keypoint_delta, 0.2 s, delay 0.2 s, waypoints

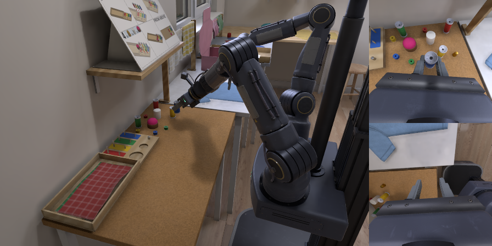R 239 513 1230, -9 100 3, 95 9 -29, 46. L -41 554 1119, -62 68 40, 54 0 84, 27. Base. Camera 1405, -1 50 87, 100 1 0

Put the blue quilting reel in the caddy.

R502500499496498501496500501 L451500466493501491501501497 B500500500
